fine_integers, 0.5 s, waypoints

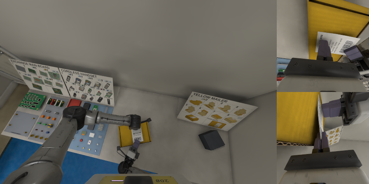R 148 7 93, 88 -45 -17, 20 3 98, 0. L 243 16 94, -17 -3 -99, -97 -17 17, 0. Base. Head 0 69. Camera 216 0 920, 36 0 -93, 0 -100 0
14797,734,9298,14709,10274,7150,33,24306,1566,9430,22991,-19341,-1678,0,0,0,0,6,11988

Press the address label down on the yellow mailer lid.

14847,648,9296,14734,10325,7105,1348,24351,1620,8672,22992,-19339,-1688,13,-5,-12,-3,33,11973
